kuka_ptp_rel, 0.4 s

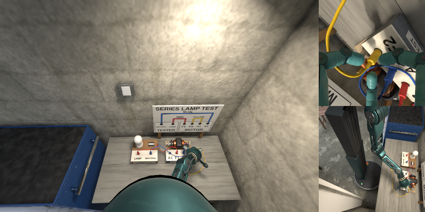R joints 28 -1 76 -56 -24 -85, 458 -224 79, 52 -13 -84, -25 92 -29, 29, tips 0 -22 136, 19 11 137, -22 13 137. Torso joints 841. Base. Camera 108 1 955, 67 1 -74, 1 -100 0

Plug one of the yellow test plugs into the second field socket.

PTP_REL {A1 0.27, A2 -3.36, A3 8.55, A4 8.26, A5 -3.61, A6 -9.41}
GRIP(28.2)
SET_middle({middle_x 1.5, middle_y -1.7, middle_z -0.4})
